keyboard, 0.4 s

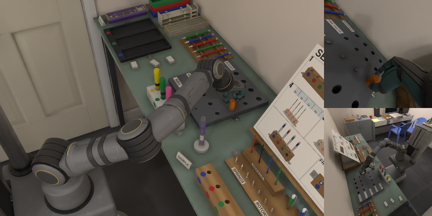R 206 840 826, 0 100 0, 92 0 39, 13, tips 13 21 104, 13 57 105, 6 37 63. Base. Camera 872, -3 72 69, 100 4 0

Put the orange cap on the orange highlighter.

> x8 thumb 0 1 0 index 0 -4 0
